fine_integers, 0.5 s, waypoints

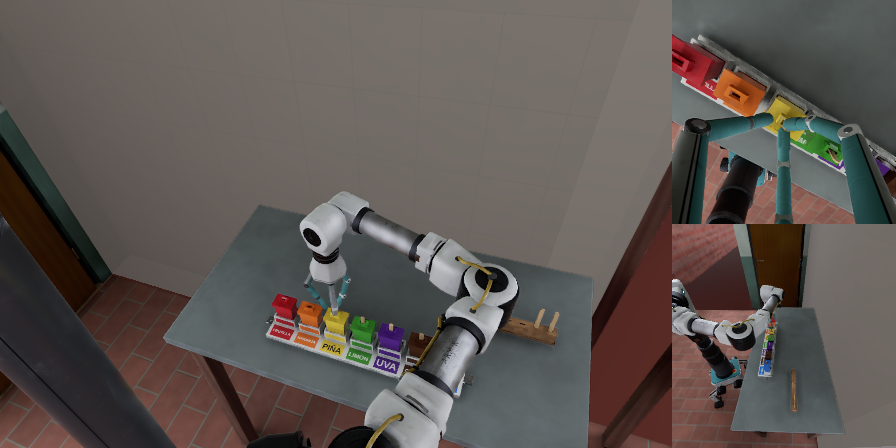R 532 -162 130, 0 1 -100, -39 -92 -1, 9, tips 0 -21 200, 5 2 199, -4 2 199. Base. Camera -189 -214 1131, 71 2 -70, -6 -99 -8
53171,-16223,13029,-30705,6191,33,871,0,-2127,19961,549,235,19903,-441,239,19857,0,0,0

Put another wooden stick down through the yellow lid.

53153,-16438,14797,-30703,6190,37,1137,0,-2327,19961,678,323,19907,-548,320,19852,9,2,-1
